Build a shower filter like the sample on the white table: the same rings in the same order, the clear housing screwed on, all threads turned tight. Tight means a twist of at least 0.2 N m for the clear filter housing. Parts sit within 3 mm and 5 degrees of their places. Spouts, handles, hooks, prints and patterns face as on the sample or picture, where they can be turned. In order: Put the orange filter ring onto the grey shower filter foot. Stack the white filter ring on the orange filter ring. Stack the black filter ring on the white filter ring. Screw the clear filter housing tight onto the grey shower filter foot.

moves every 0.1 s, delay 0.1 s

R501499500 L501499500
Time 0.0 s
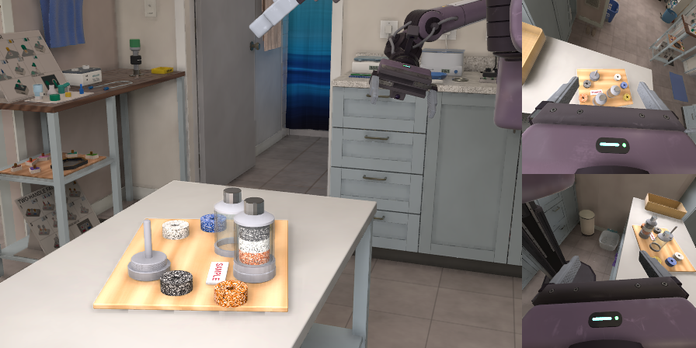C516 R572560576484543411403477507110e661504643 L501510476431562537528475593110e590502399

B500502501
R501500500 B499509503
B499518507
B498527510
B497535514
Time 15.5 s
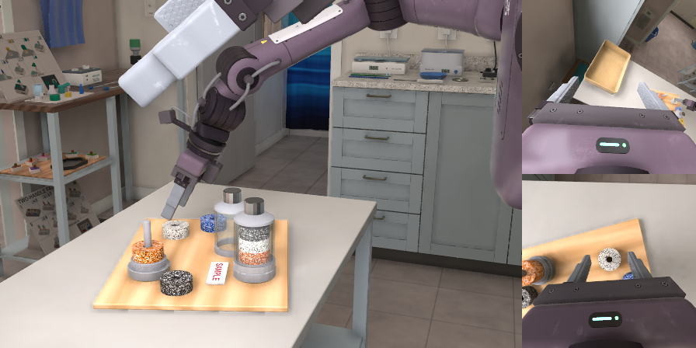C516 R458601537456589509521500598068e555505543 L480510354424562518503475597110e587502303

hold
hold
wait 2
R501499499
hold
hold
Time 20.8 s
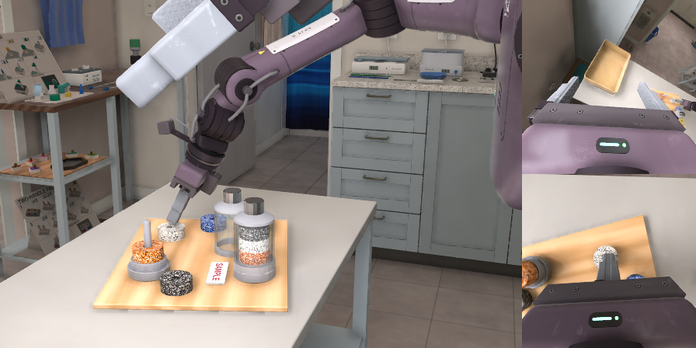C516 R456602534456589509520500598000e554505542 L480510354424563518503475597110e586502303

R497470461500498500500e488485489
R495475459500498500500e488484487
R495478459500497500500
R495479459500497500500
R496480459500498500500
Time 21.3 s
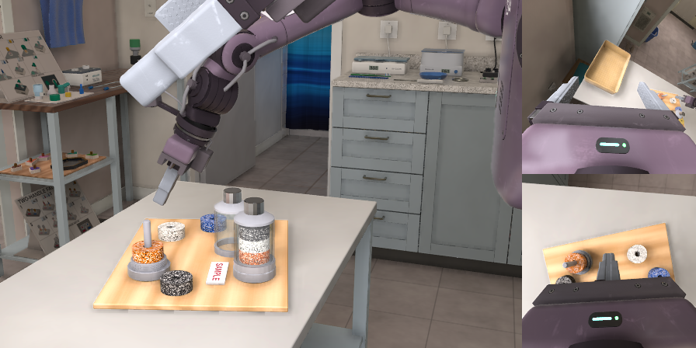C516 R454587512455589507515500599000e548498535 L480510354424562518503475597110e587502303

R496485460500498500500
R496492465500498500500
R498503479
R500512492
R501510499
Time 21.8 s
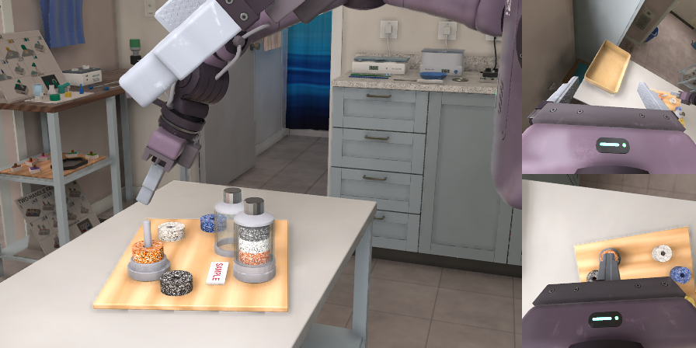C516 R451584495455589506513499599000e542497529 L480510353424562518503475597110e587502303

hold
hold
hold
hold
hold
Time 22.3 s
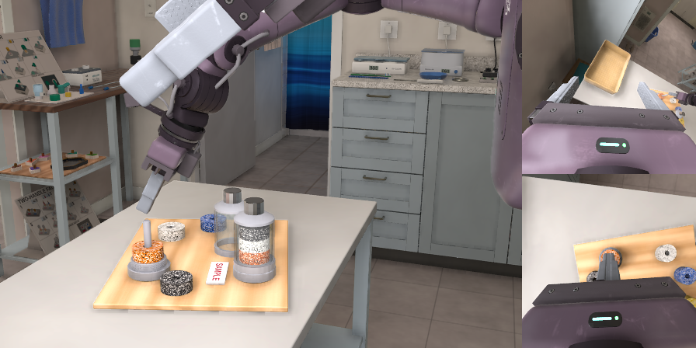C516 R451586494455589506513500599000e542498529 L480510354424562518503475597110e587502303

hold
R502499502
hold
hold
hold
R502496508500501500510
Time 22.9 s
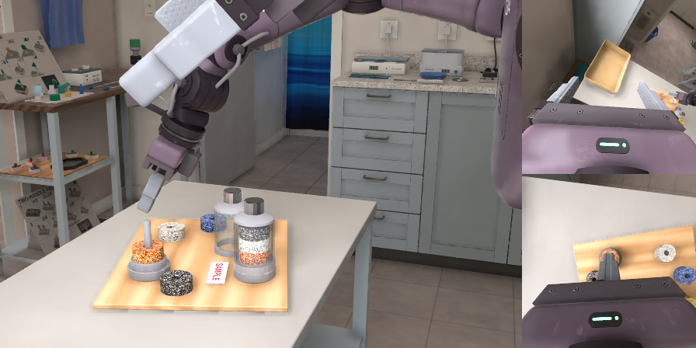C516 R452586495455589506513500599000e542498529 L480510354424562518503475597110e587502303

R503494517500502500528
R504502531499505499500
R506514543499508499540
R506522549500509499540e509509511
R506523550500510499540e506509508
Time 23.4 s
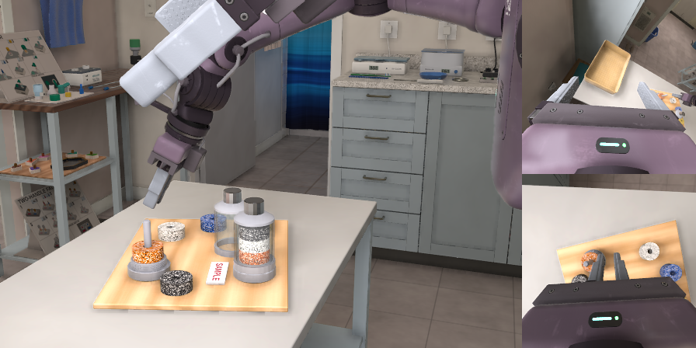C516 R453590513457590510523500597032e547500534 L480510354424562518503475597110e587502303

R506523547500510499536
R506522544500509499500
R505518537500507499500
R504512527500504500500
R503506514500502500500
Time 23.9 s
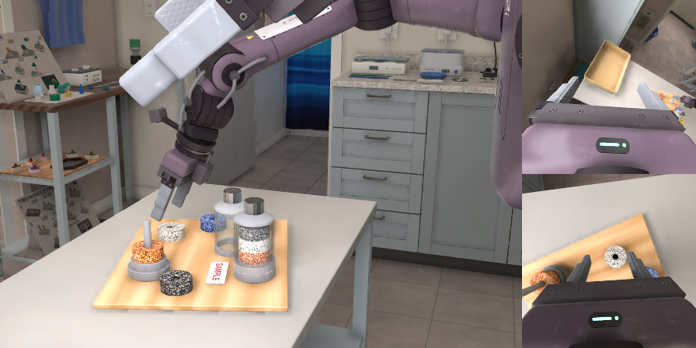C516 R456601534461591516537500593068e549506538 L480510354424562518503475597110e587502303

hold
R501499500
hold
hold
hold
R501506500
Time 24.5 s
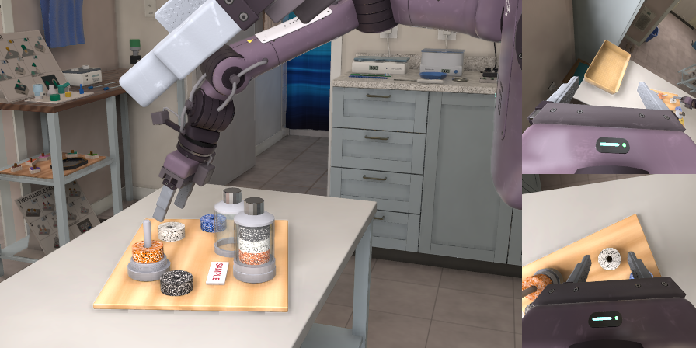C516 R456601535461591516538500593068e549506538 L480510354424562518503475597110e587502303

R501512500500500501500
R501516500
R501517500
R501515500
R501511500
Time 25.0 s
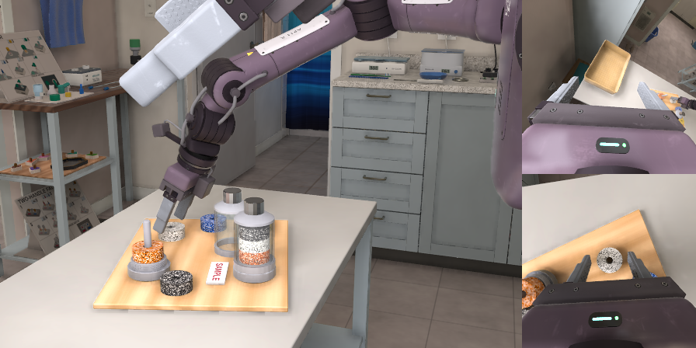C516 R456609535461591516538500593068e548511537 L480510354424562518503475597110e587502303

hold
R502501500
R501499500499500500494
hold
hold
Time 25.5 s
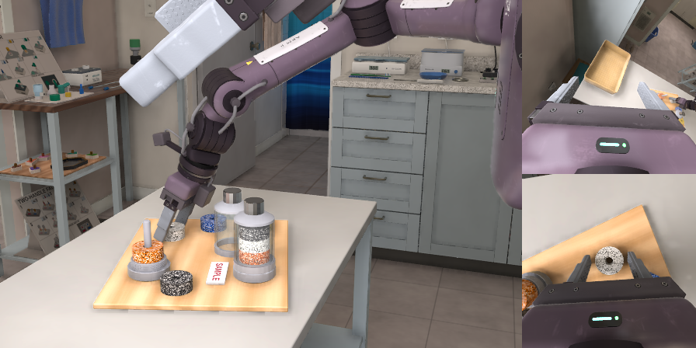C516 R456611535461591516538500593068e548511537 L480510354424562518503475597110e587502303

hold
hold
R502499500500500500494
hold
R501499501500500501494
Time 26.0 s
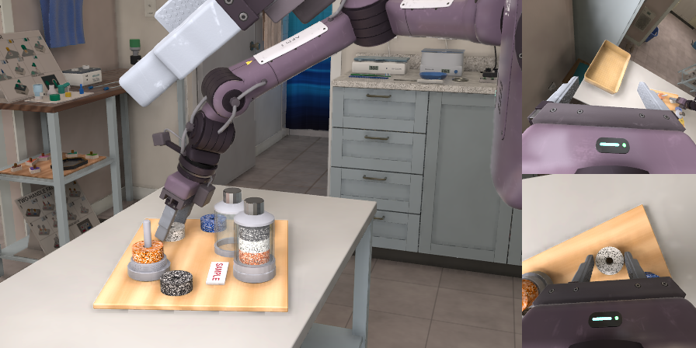C516 R456611535461591515538500593056e548511537 L480510354424562518503475597110e587502303

hold
R501500500500500500494
hold
R501500500500500500494
hold
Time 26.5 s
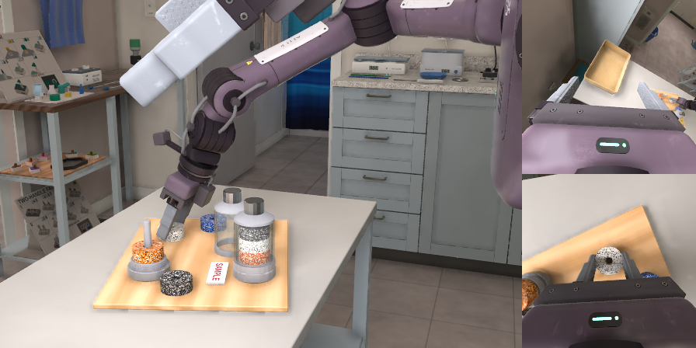C516 R456611535460590516538501593046e548511537 L480510354424562518503475597110e587502303

hold
R502498500
R502488499
R500476496500499500500
R499467484500498500500
R498463469500496500500e495479494
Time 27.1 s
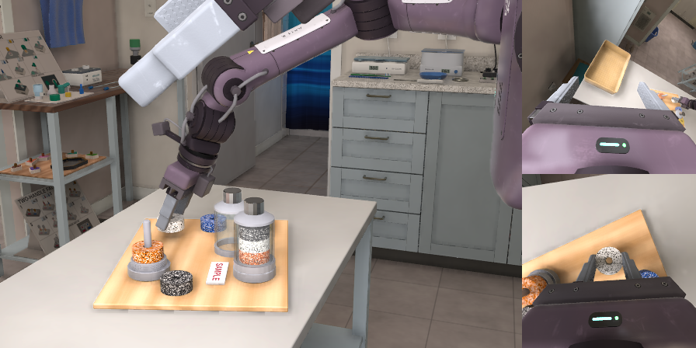C516 R455602532460590515536501593046e549507538 L480510354424562518503475597110e587502303

R497465460500495500500
R497469456500494500500
R496472453500494500500
R496474453500494500500
R497479454500494500500
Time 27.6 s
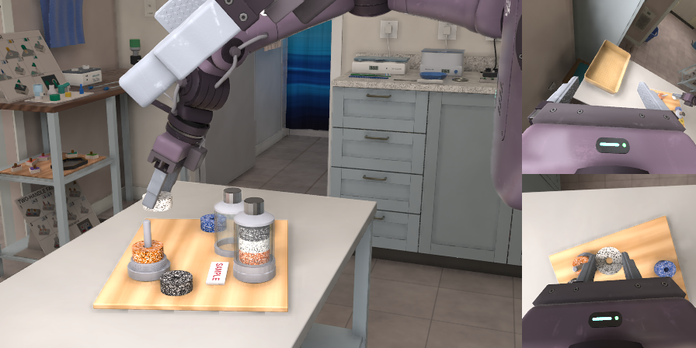C516 R453586507459590511526500597046e545498532 L480510354424562518503475597110e587502303

R497486458500495500500
R498499472
R499510488
R501510498
R502503501
